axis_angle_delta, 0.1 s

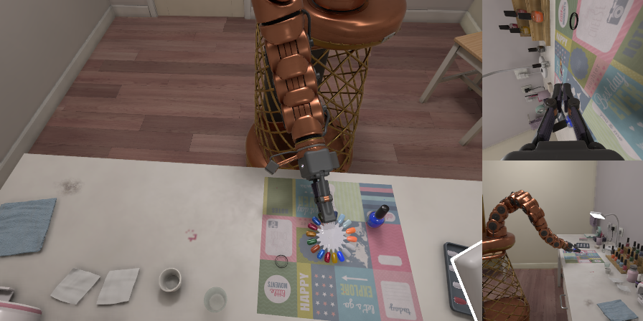R 651 -284 56, 91 -6 -42, -42 3 -91, 2. Camera 852 -503 614, -56 12 -82, 26 97 -3

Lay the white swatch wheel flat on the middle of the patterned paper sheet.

position: 0.8 0.9 -1.1; rotation: -0.73 0.68 0.00 0.5; gripper: 0.0
